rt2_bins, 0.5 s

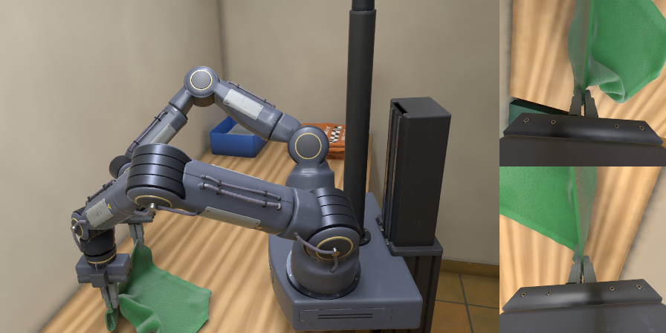R 552 -122 102, -1 0 -100, 100 0 -1, 3. L 551 129 103, 0 0 -100, -100 0 0, 5. Base. Camera 166 941 809, 5 -91 -41, -100 -3 -5

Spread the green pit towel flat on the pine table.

0 144 129 106 128 128 128 243 144 128 106 128 128 128 245 128 128 128
